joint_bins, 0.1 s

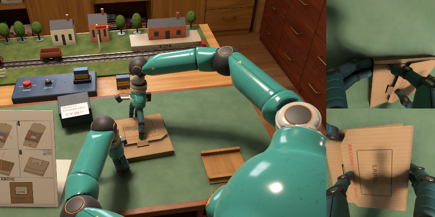R joints 104 59 -89 64 -67 75 -115, 612 -255 33, -6 20 -98, 74 -65 -17, 124, tips 0 -71 146, 12 70 147, -12 71 147. L joints 99 24 -69 68 -99 68 22, 573 -108 15, 10 -35 -93, 75 -59 30, 36, tips 0 28 128, 12 -25 131, -12 -25 131. Torso joints 413. Base. Camera 7 483 920, 42 -64 -65, -83 -55 0

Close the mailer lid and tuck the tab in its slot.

128 128 128 129 128 128 129 252 128 128 128 128 128 128 128 128 128 128 128 128 128 128 128 128 70 128 128 128 128 128 128 128 128 128 128 128 128 128
